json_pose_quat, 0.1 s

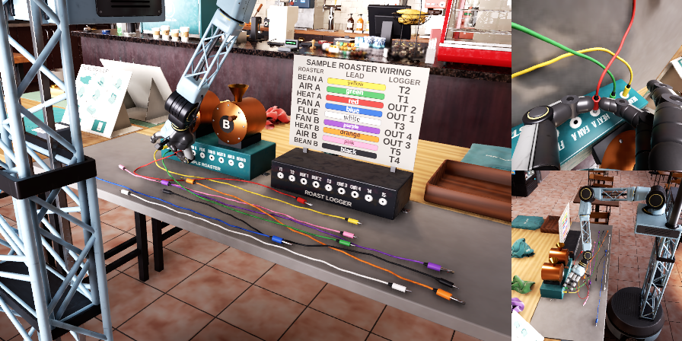R 600 349 53, 37 54 -76, -8 83 55, 6, tips 0 -17 158, 30 95 176, 0 13 161, -30 94 177. Base. Camera -430 -819 586, 73 57 -36, 62 -78 3
{"arm": {"position": [0.600, 0.349, 0.053], "rotation": [0.191, 0.015, 0.938, 0.289], "gripper": 0.006, "thumb": [0.000, -0.017, 0.158], "index": [0.030, 0.095, 0.176], "middle": [0.000, 0.013, 0.161], "ring": [-0.030, 0.094, 0.177]}, "base": [0.000, 0.000, 0.000]}

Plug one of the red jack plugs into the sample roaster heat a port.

{"arm": {"position": [0.610, 0.349, 0.053], "rotation": [0.193, 0.015, 0.937, 0.289], "gripper": 0.000, "thumb": [0.000, -0.004, 0.150], "index": [0.030, 0.094, 0.176], "middle": [0.000, -0.008, 0.148], "ring": [-0.030, 0.095, 0.176]}}
